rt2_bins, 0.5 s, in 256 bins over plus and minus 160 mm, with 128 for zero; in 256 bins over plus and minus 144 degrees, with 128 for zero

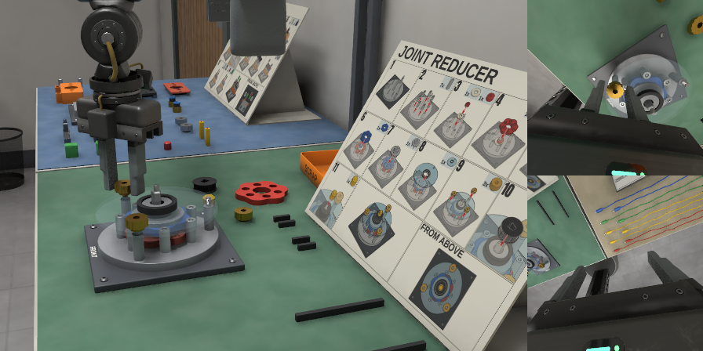R 517 -350 370, 0 0 -100, 0 -100 0, 110. L 421 206 81, 0 0 -100, 80 -59 0, 36. Base. Camera 480 -656 398, 15 93 -34, 99 -16 1

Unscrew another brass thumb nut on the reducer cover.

0 128 128 128 128 128 128 0 128 128 128 128 128 103 254 128 128 128
